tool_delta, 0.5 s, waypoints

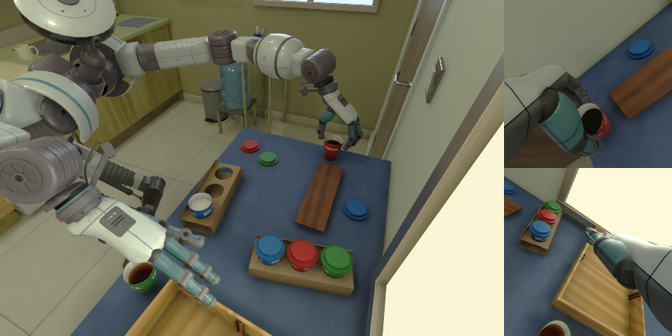R -192 462 241, 1 100 -1, 89 -1 -45, 35, tips 73 128 92, 37 177 120, 7 189 126. L 271 550 743, -6 100 4, -85 -7 53, 71, tips 21 -12 153, 30 -103 155, 6 -104 154. Camera 631, -2 67 74, 100 3 0

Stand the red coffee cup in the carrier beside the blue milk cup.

R500500500500500500499t499500500i500500500m500500500 L500500500500500500487t500496500i500507500m500506500
